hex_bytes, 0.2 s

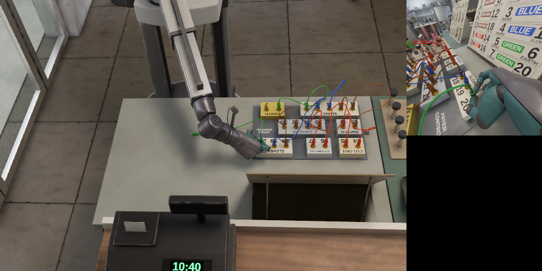R 77 1447 1171, 47 70 54, 65 14 -75, 0, tips 19 39 104, 23 59 103, 7 32 70, -8 29 64, -16 32 56. Base. Camera 1484, -7 76 64, 100 9 0

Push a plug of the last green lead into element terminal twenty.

800800800800800800FFF800800800800800800800800800800800800800800800800800800
